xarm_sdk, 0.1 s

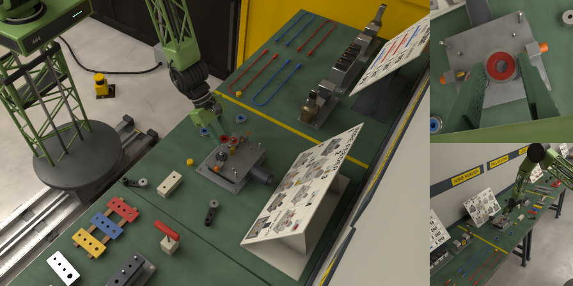R 962 -40 147, 59 -10 -80, -17 -99 -1, 39. Base. Camera 1310 -701 1040, -32 55 -77, 86 51 1
arm.set_servo_cartesian([962.0, -39.5, 147.0, -179.5, -36.4, -10.2])
arm.set_gripper_position(319)
base.move(0.0, 0.0, 0.0)

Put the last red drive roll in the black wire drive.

arm.set_servo_cartesian([959.0, -45.9, 119.8, -180.0, -34.3, -9.9])
arm.set_gripper_position(0)
base.move(0.1, 0.0, 0.0)
